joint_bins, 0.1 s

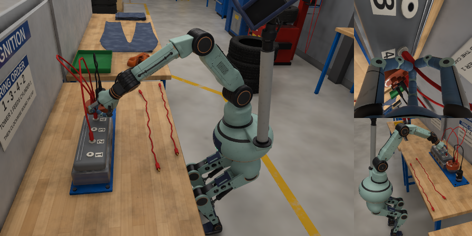R joints -15 25 84 -53 34 74, 673 69 163, 64 -26 -72, 67 -27 69, 5, tips 0 -9 125, 11 6 132, -9 4 133. Torso joints 158. Base. Camera 514 1176 834, -17 -82 -54, -98 16 6

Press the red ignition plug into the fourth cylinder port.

128 129 128 127 127 129 0 128 129 128 128 128 128 128 128 128 128 128 128 128
